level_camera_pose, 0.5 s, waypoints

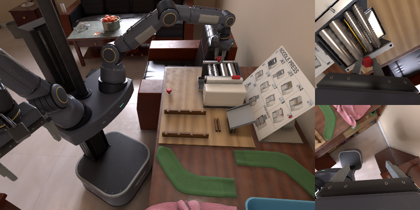R -316 392 256, 0 100 0, -52 0 -86, 110. L 321 618 1011, 0 100 0, -73 0 69, 29. Base. Camera 786, -4 69 72, 100 6 0
R421598314500600500448500414110 L580654503500600500427500569029 B500500500

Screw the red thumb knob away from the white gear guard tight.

L581655502500600500401500516044
